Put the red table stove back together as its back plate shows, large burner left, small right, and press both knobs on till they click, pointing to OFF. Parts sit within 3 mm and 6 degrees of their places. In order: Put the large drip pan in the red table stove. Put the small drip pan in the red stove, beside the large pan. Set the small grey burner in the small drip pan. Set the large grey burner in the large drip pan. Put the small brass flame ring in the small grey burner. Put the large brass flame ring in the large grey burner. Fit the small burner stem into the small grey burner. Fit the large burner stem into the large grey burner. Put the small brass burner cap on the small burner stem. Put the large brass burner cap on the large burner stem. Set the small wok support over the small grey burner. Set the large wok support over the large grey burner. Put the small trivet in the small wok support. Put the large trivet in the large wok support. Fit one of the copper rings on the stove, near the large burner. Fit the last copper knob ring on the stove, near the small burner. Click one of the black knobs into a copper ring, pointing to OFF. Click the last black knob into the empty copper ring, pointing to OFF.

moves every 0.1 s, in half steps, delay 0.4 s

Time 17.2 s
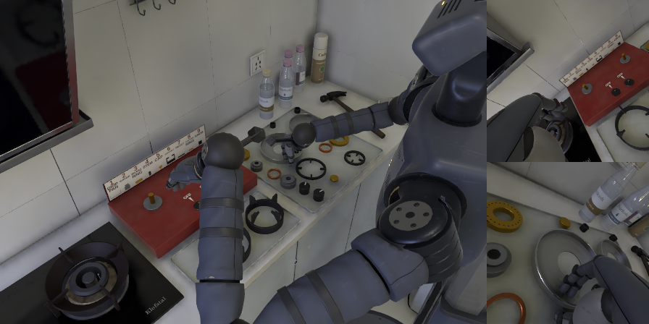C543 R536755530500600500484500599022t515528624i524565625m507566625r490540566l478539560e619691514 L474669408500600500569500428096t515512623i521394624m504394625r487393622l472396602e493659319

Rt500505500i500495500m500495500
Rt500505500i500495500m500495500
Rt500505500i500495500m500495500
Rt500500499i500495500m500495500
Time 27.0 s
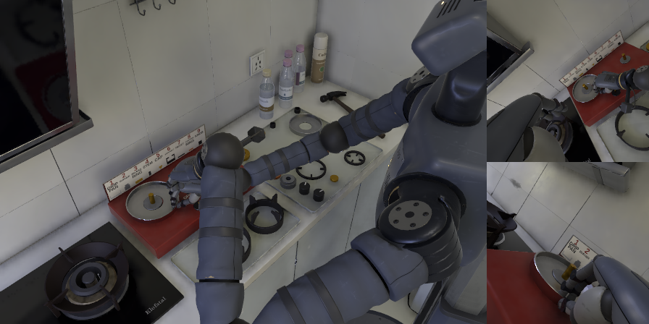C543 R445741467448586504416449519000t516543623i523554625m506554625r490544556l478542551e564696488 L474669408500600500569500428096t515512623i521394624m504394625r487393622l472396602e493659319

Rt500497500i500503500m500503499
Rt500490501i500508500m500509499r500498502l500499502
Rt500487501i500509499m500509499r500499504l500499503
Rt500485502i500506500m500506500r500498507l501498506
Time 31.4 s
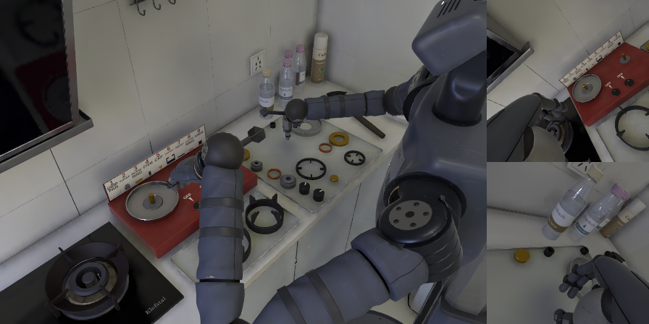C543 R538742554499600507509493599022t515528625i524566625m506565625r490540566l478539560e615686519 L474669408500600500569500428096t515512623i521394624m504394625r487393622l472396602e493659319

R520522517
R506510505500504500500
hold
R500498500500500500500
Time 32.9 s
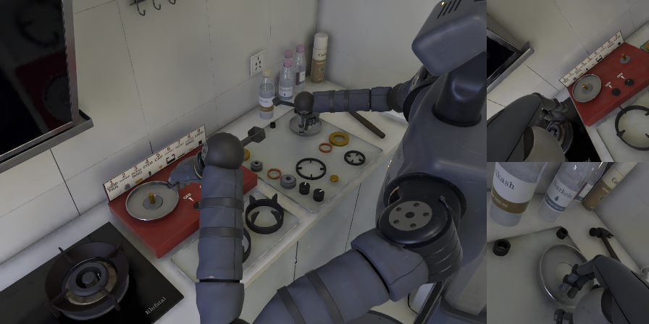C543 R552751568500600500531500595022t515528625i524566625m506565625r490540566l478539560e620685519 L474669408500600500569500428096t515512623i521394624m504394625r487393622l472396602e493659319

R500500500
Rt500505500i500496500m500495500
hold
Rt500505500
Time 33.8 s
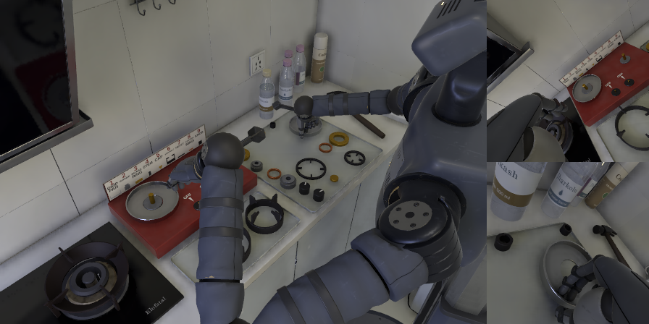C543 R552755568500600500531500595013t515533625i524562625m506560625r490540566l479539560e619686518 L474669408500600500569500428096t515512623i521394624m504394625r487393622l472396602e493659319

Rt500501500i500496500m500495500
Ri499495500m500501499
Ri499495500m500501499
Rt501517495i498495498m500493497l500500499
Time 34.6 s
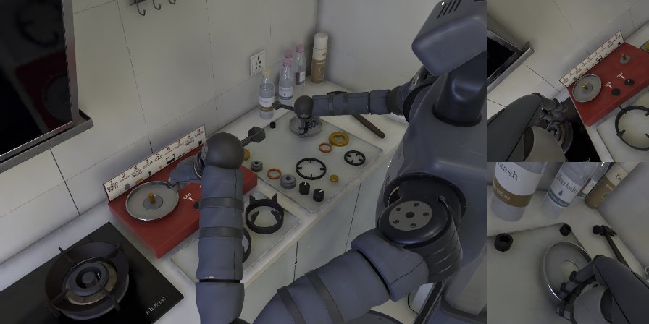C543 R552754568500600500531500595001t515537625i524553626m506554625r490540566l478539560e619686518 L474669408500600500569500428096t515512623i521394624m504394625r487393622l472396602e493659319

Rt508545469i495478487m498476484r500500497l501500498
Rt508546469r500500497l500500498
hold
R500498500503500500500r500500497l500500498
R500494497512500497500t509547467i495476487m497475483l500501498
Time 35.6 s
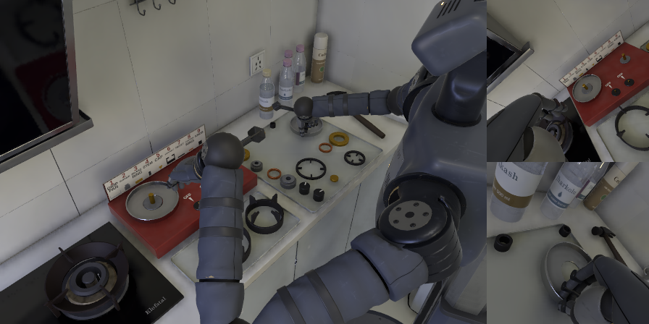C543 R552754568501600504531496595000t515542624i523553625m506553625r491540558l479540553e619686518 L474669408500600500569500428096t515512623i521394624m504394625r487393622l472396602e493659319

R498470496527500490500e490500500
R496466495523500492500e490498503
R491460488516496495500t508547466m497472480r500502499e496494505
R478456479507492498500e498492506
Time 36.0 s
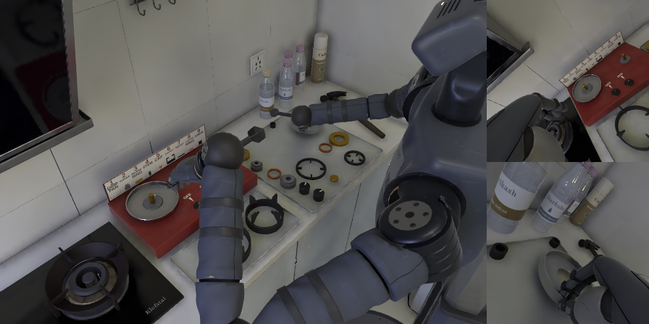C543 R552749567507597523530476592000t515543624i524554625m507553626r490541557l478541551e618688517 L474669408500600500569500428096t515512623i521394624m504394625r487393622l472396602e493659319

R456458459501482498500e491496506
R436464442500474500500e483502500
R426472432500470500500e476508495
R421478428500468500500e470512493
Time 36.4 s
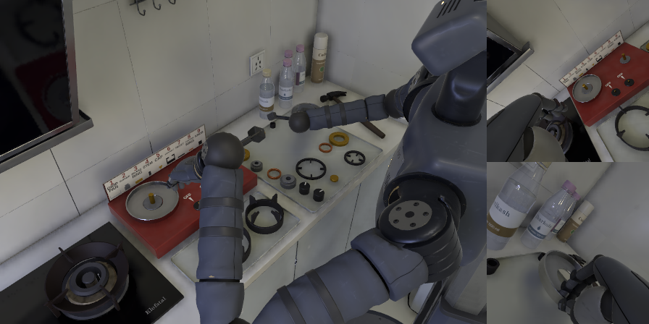C543 R551742566512592539527460587000t515543624i523555625m506553626r490542556l478542551e617687518 L474669408500600500569500428096t515512623i521394624m504394625r487393622l472396602e493659319

R421478428500466500500e468512493
R421478428500466500500e464512491
R423478430500468500500e463512490
R424480428500468500500t508546467m497471479e460512487
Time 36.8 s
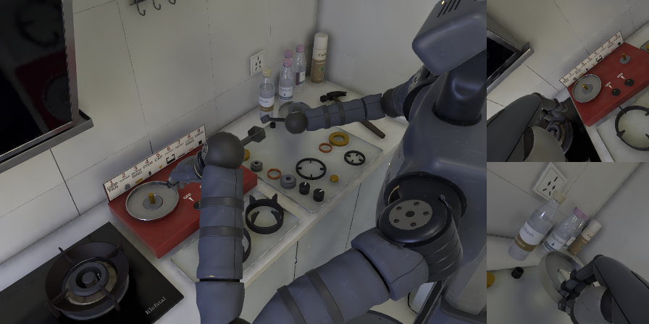C543 R539734555505591540512459591000t515543624i523554625m506553626r490543556l478542551e613688518 L474669408500600500569500428096t515512623i521394624m504394625r487393622l472396602e493659319

R423478430502466501500e460510487
R421478428502466501500e457508488
R423478430500468500500e454506485
R422478431499468502500e452504484
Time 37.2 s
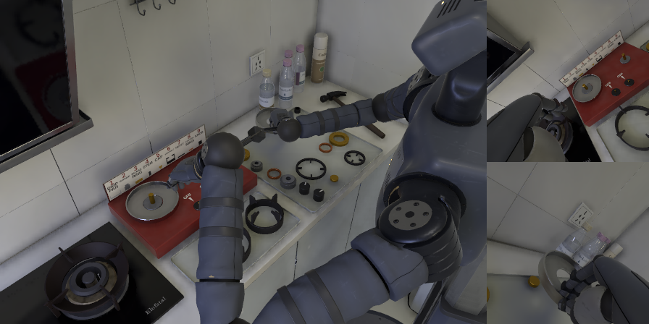C543 R522730540496592540489460591000t515543624i523554625m506553626r490543556l478542551e605690516 L474669408500600500569500428096t515512623i521394624m504394625r487393622l472396602e493659319

R422482431499468502500e452504484
R423484430500466500500e450502483
R421488428502466501500e452502481
R425500434502468501500e454502478
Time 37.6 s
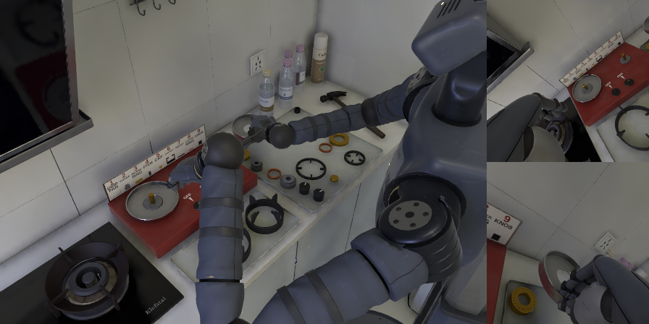C543 R504726525486591538468459586000t515543624i523554625m506553626r490543556l478542551e596692513 L474669408500600500569500428096t515512623i521394624m504394625r487393622l472396602e493659319

R441528446500474500500e468508476
R460550463499482502500e482512477
R483556482e496512482
R498546496t507546468m497471478e501510488
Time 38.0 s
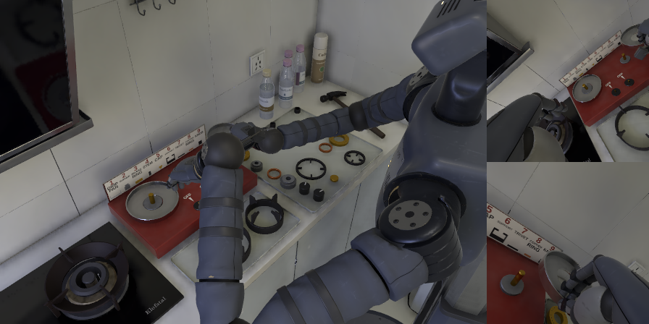C543 R487722509477591534448460575000t515543624i523555625m506553626r490543556l478542551e585693509 L474669408500600500569500428096t515512623i521394624m504394625r487393622l472396602e493659319

R502526501
hold
hold
hold
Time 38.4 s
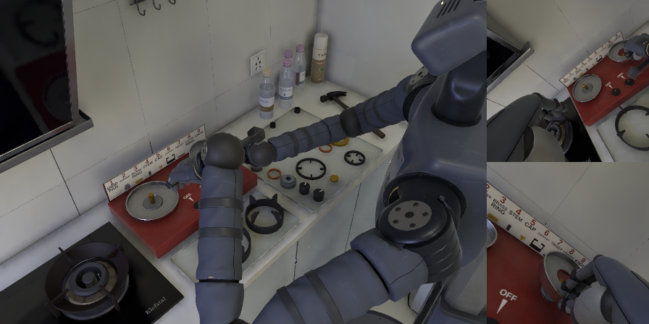C543 R477731500473592530438460567000t515543624i523554625m506553626r490543556l478542551e580695504 L474669408500600500569500428096t515512623i521394624m504394625r487393622l472396602e493659319

R500496500498500499500
R498494496495500496500
R494492495495500496500
R496496495498500496500t507545469m497470477
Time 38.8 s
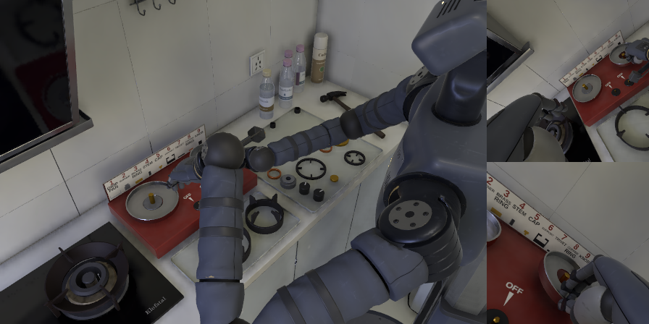C543 R477734500473592530438460568000t515543624i523554625m506553626r490543556l478542551e580695503 L474669408500600500569500428096t515512623i521394624m504394625r487393622l472396602e493659319

R498502499
R501506498500500500500
R501508498
R500510500
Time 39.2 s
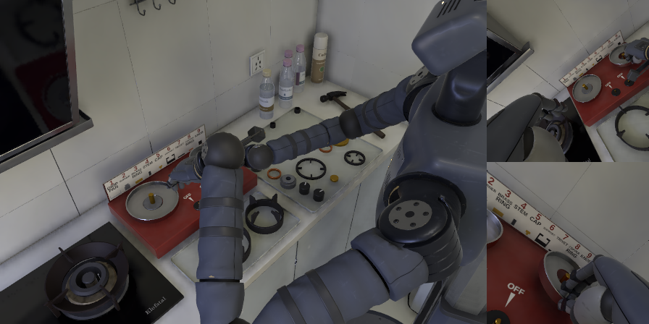C543 R477734500475593527437463569000t515543624i523554625m506553626r490543556l478542551e579695503 L474669408500600500569500428096t515512623i521394624m504394625r487393622l472396602e493659319

R500510500
R502510501
R503510500
R500510500
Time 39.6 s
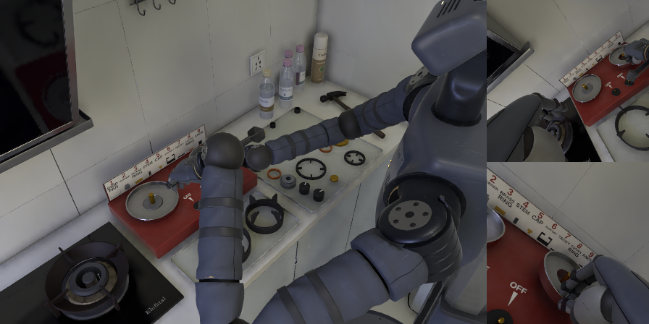C543 R477735500476593527437464569000t515543624i523554625m506553626r490543556l478542551e579695502 L474669408500600500569500428096t515512623i521394624m504394625r487393622l472396602e493659319

R500508500
R500508500
R501510498
R501510498m497470475
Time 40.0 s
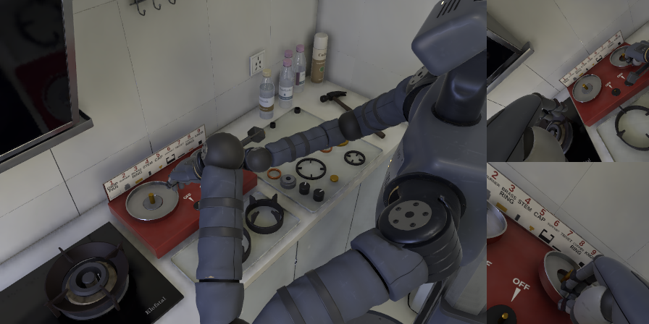C543 R477737500476593527437464569000t515543624i523554625m506553626r490543556l478542551e579696502 L474669408500600500569500428096t515512623i521394624m504394625r487393622l472396602e493659319

R500508500
R500504500
hold
hold
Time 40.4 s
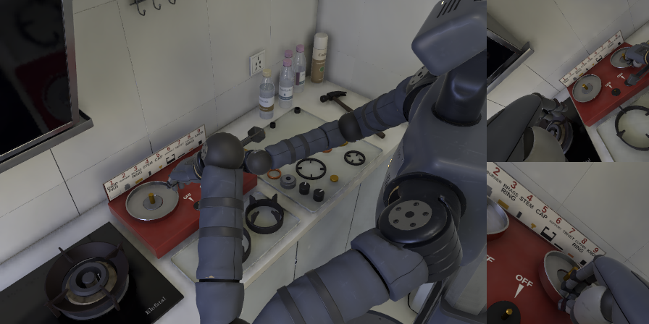C543 R477740500476593527437464569000t515543624i523554625m506553626r490543556l478542551e579697501 L474669408500600500569500428096t515512623i521394624m504394625r487393622l472396602e493659319

R501502498t504534482i496480490m498477485
Rt501511496i499494497m499493496
Rt500499500i500501500m500501500
Rt500498500i501502500m500502500
R502500501t500497500i500502500m500502500
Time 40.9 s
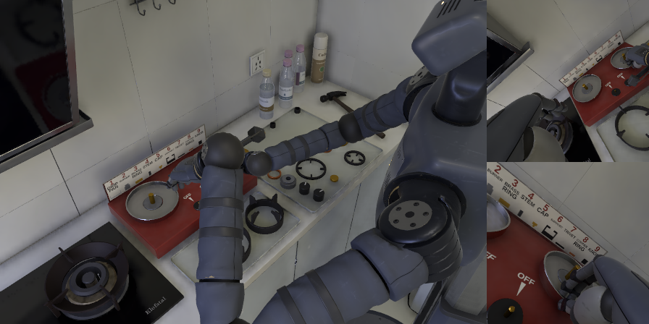C543 R476741500476593527437464569000t515543624i523554625m506553625r490543556l478542551e579697501 L474669408500600500569500428096t515512623i521394624m504394625r487393622l472396602e493659319

Rt500495499i500503499m500503499
Rt500484500i500512499m500512499r500499502l500499501
R500500500t500473499i500520499m500520499r500498506l501498505
Rt500465499i500522500m500522500r500498504l500498504
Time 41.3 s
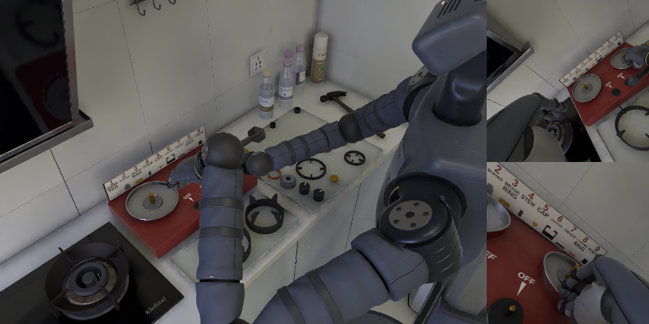C543 R477741500475593527437464569001t515541624i524558626m506556626r490543556l478542551e579697500 L474669408500600500569500428096t515512623i521394624m504394625r487393622l472396602e493659319

Rt500466498i500512500m500514500r500498507l501499506
Rt500470498r500499505
Rt500475499l501500504
Rt500480500r500500502
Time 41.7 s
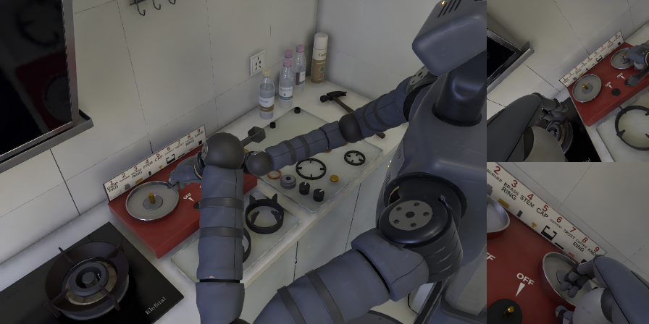C543 R477740500475593527437463569028t516529622i524573625m506571625r490541559l478540553e579697501 L474669408500600500569500428096t515512623i521394624m504394625r487393622l472396602e493659319

Rt499484500
Rt498487500r500500501
Rt498490500
Rt498493500
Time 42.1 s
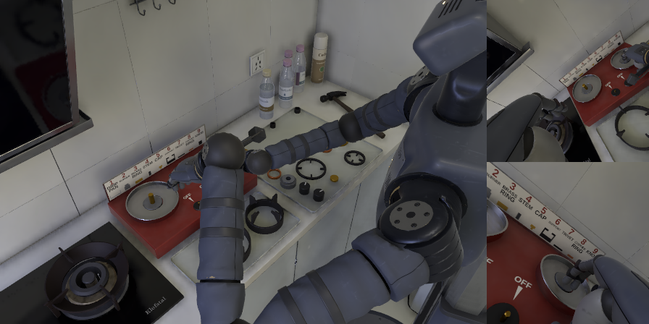C543 R476739500475593527437463569056t517510621i524581625m506581625r490540565l479539559e579697501 L475669408499600500569501428096t515512623i521394624m504394625r487393622l472396602e493659319

Rt497492500
Rt497492500
hold
Rt496492500
hold
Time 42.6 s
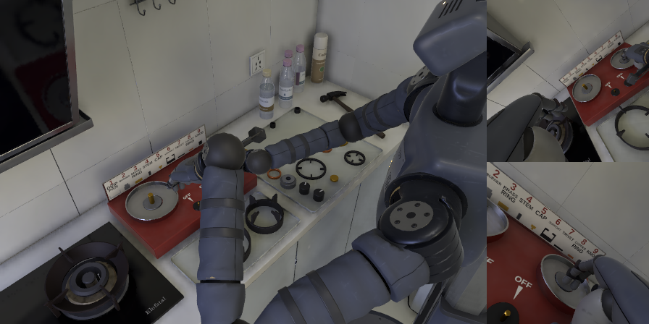C543 R476739499475593526437464569056t517510621i524581625m506581625r490540566l479539559e579696501 L475669408499600500569501428096t515512623i521394624m504394625r487393622l472396602e493659319

Rt495492500
Rt495493500
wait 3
Rt495493500
Rt495494500
Rt494494501
hold
Rt495494501
Rt495494500
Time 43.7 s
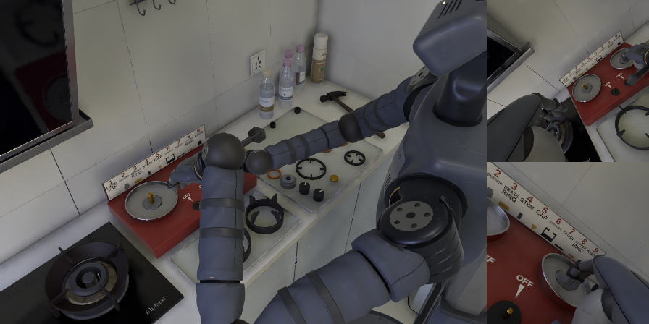C543 R476739499475593526437464569054t516512621i524581625m506581625r490540566l479539559e579697501 L475669408499600500569501428096t515512623i521394624m504394625r487393622l472396602e493659319

Rt495495500
hold
Rt495495501
Rt495496501
hold
R504512505t495496501
hold
R504506505t496496501
R504488505
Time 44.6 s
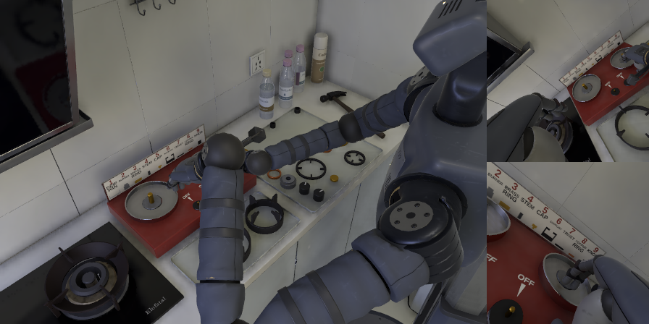C543 R476739499475593526437464569050t515515622i524581625m506581625r490540566l479539559e579697501 L475669408499600500569501428096t515512623i521394624m504394625r487393622l472396602e493659319

R504466505t497495501
R510446513498504499500t501498501e502482524
R525444524494508495500t503500501
R542472537487512490500t503501501
R558504549482516487500t502501501
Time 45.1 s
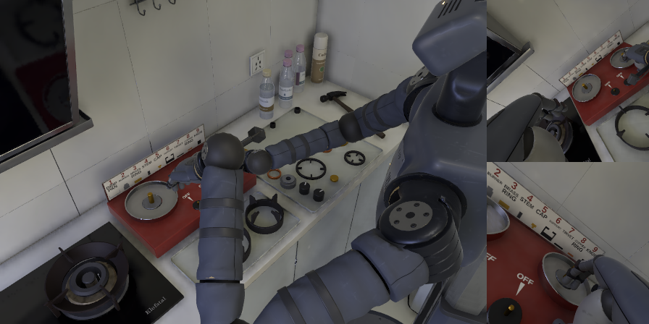C543 R477739499476593527437464569052t512514623i524581625m506581625r490540566l479539559e579697501 L474669408500600500569500428096t515512623i521394624m504394625r487393622l472396602e493659319

R564520555481518486500
R564522558482518487500
R564526555482518487500e542486527
R563532552481518488500
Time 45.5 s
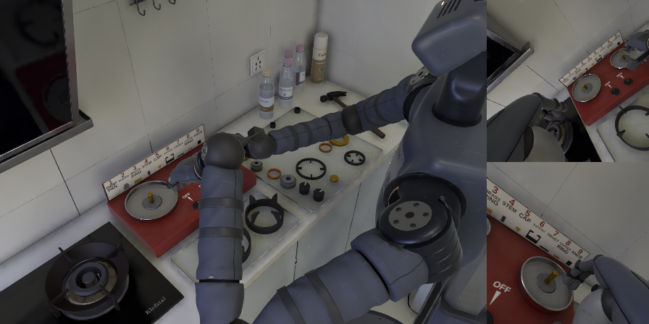C543 R482729504480595523440470574053t514512624i524581625m506581625r490540566l479539559e582693507 L474669408500600500569500428096t515512623i521394624m504394625r487393622l472396602e493659319

R558544549481518488500
R548552543484516491500
R530550527491510496500
R516540512495504496500
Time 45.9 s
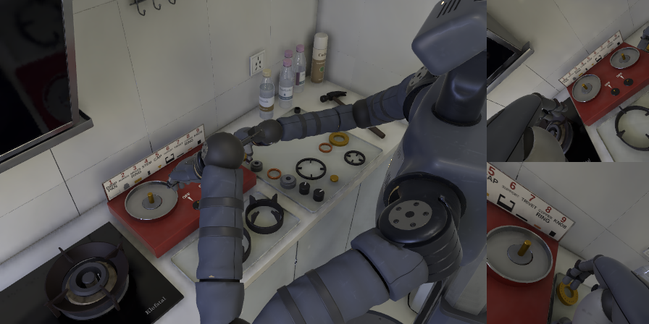C543 R496734516492599512448486584053t514513624i524581625m506581625r490540566l479539559e591691512 L474669408500600500569500428096t515512623i521394624m504394625r487393622l472396602e493659319

R505520504
R500506500500500500500
hold
hold
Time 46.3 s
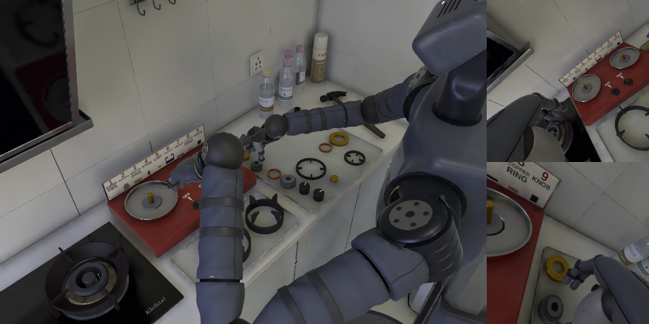C543 R506744524499600501457499590053t514513624i524581625m506581625r490540566l479539559e598691514 L474669408500600500569500428096t515512623i521394624m504394625r487393622l472396602e493659319

R502488501
R500478500
R500492500
R500514500
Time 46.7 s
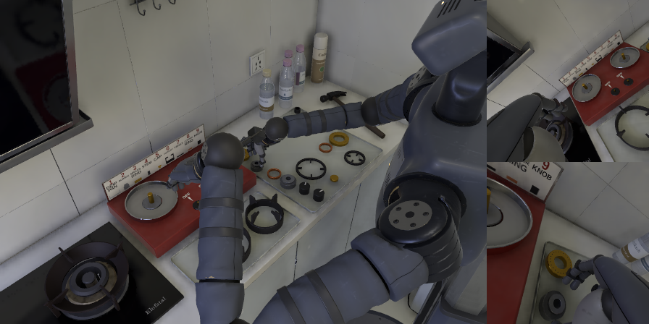C543 R507747524500600500457500590053t514513624i524581625m506581625r490540566l479539559e598692513 L474669408500600500569500428096t515512623i521394624m504394625r487393622l472396602e493659319

R500518500
R500508500
hold
hold
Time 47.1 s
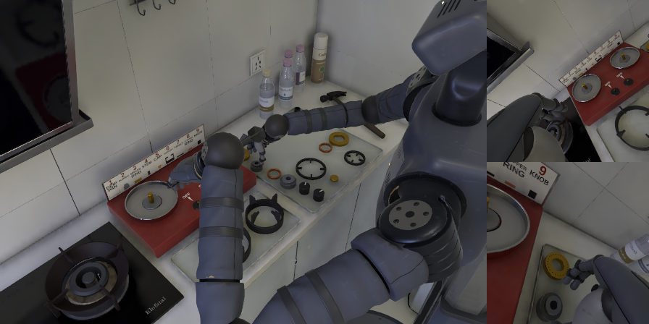C543 R507745525500600500457500590053t514513624i524581625m506581625r490540566l479539559e598691514 L474669408500600500569500428096t515512623i521394624m504394625r487393622l472396602e493659319

R501508498
R501516498
R500524500
R500528500
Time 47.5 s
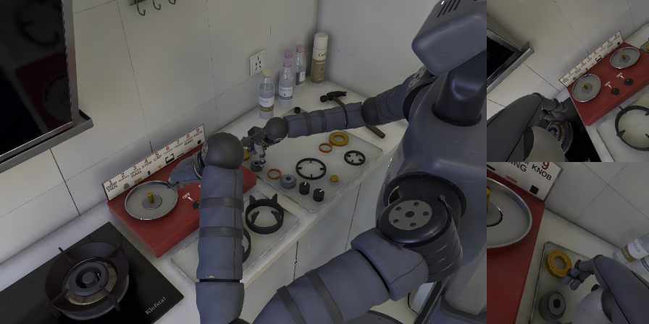C543 R507747525500600500457500590053t514513624i524581625m506581625r490540566l479539559e598692513 L474669408500600500569500428096t515512623i521394624m504394625r487393622l472396602e493659319

R500528500
R500520500e496502499
R500510500
hold
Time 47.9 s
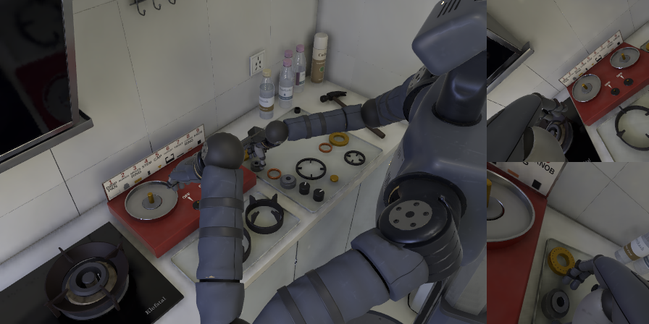C543 R507751525500600500457500590053t514513624i524581625m506581625r490540566l479539559e598693512 L474669408500600500569500428096t515512623i521394624m504394625r487393622l472396602e493659319

hold
Rt501504500i500496500m500496500
Rt501505500i500495500m500495500
Rm500495500
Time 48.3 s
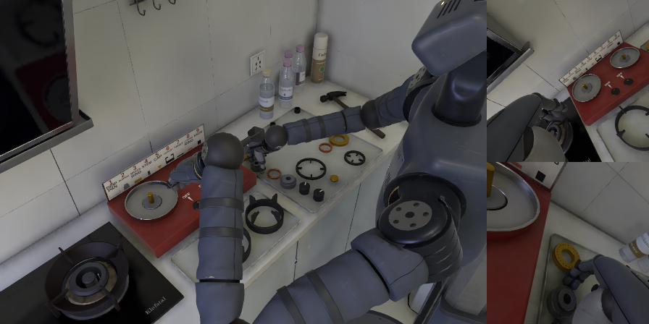C543 R507755524500600500457500590053t514513624i524581625m506581625r490540566l479539559e598693512 L474669408500600500569500428096t515512623i521394624m504394625r487393622l472396602e493659319

Rt500504500i500496500m500495500
Rt500504500i500496500m500495500
Rt500504500i500496500m500495500
Rt500504500i500501500m500495500
Rt500503500i500499500m500499500
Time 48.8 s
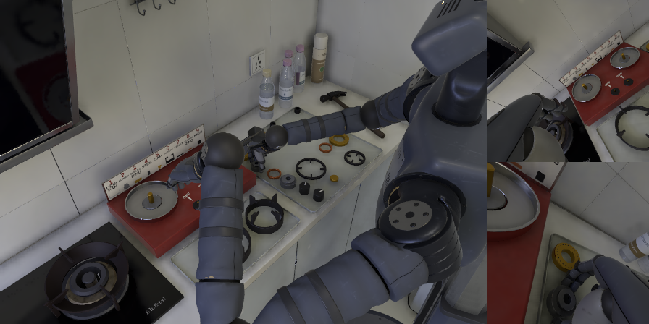C543 R507755524500600500457500590044t515517624i524576625m506576625r490540566l479539559e598693512 L474669408500600500569500428096t515512623i521394624m504394625r487393622l472396602e493659319

Rt501511498i500496499m500496498r500500498l500500499
Rt501518496i499492499m500493497r500500497l500500497
R500498500t501514497i499494499m500494498l501500497
R500486500t500514497i499492499m500492498r500500497
